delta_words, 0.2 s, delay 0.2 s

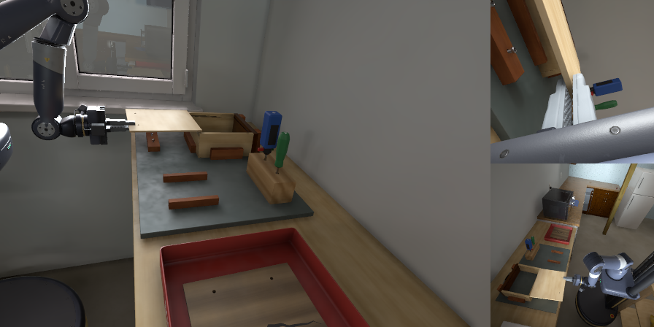R -326 338 852, 91 0 41, 0 -100 0, 6. Base. Camera 454, 6 44 89, 99 -14 0

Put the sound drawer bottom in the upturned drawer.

R left 4 down 24 away 5 tipaway 1 close 6 B500500500
